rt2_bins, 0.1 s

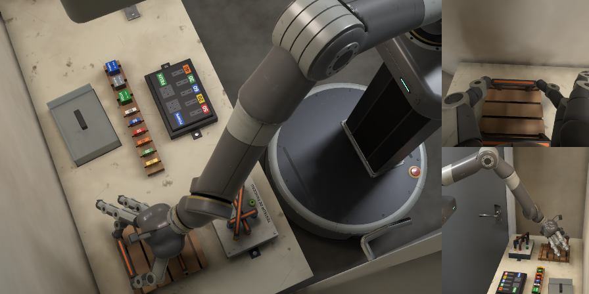R 813 138 90, 72 -1 -69, -1 -100 0, 93, tips 0 -62 176, 30 122 159, 0 55 178, -30 125 157. Camera 691 348 1256, -13 -29 -95, -91 41 0

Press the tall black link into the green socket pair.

0 128 128 128 128 128 128 127 128 134 128 128 127 128 128 118 126 128 126 129
